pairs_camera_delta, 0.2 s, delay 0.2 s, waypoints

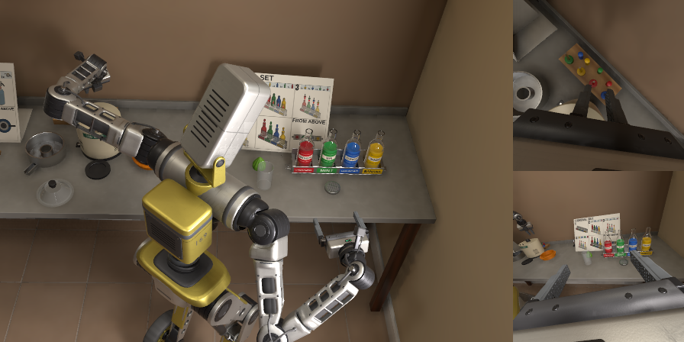R 231 141 1623, -19 -63 75, 98 -15 12, 110. L -616 -308 2089, -34 24 91, 83 -38 41, 27. Base. Camera 1588, 6 -66 -75

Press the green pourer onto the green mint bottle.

R: position x=+0 y=-1 z=+1 | L: position x=-104 y=+35 z=+36 rotation rx=+0.0 ry=-3.4 rz=-4.4 | base forward=+0 left=+0 turn_left=+0.0
